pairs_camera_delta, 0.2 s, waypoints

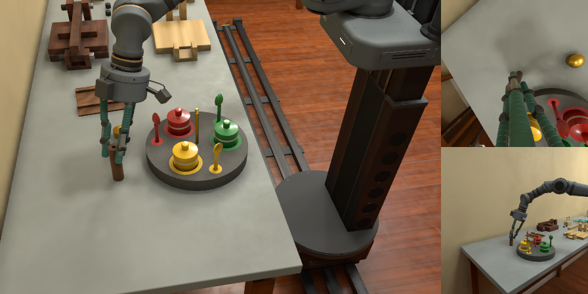R -235 13 994, -21 89 41, -52 -45 73, 28. Base. Camera 1647, 3 -73 -68

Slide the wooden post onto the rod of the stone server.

position x=+4 y=-10 z=-8 rotation rx=+0.0 ry=-0.4 rz=-0.3 grip=-27 | base forward=+0 left=+0 turn_left=+0.0
